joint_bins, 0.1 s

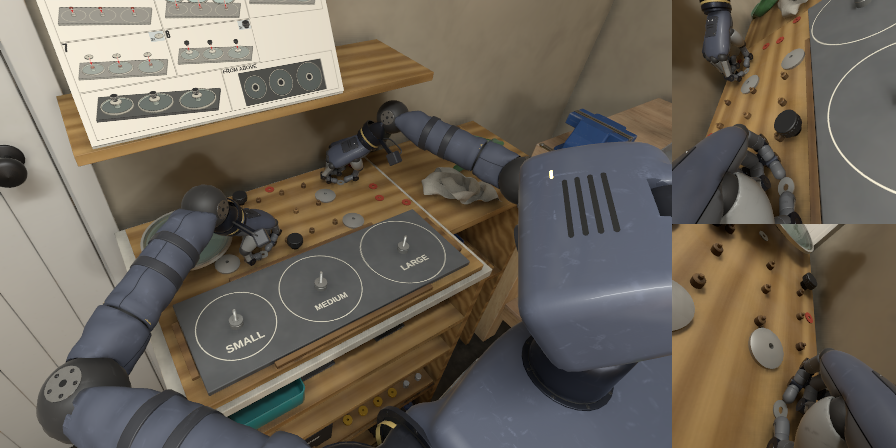R joints 81 33 -75 57 100 -62 -55, 710 -200 15, 20 -7 -98, 36 93 1, 6, tips 17 30 106, 18 60 107, 6 43 74, -10 41 66, -22 39 59. L joints 79 37 -75 90 91 -63 -17, 577 78 19, 0 0 -100, -40 92 0, 6, tips 18 -31 107, 18 -61 108, 6 -44 70, -10 -40 62, -21 -40 56. Torso joints 523. Base. Camera 11 306 671, 59 -43 -68, -55 -84 5

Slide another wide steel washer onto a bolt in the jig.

128 128 128 128 128 127 129 0 128 129 127 128 127 128 128 128 127 128 128 127 128 128 127 130 130 129 137 126 126 136 0 128 128 128 128 128 128 128 128 128 128 128 127 127 128 127 128 128 128 128
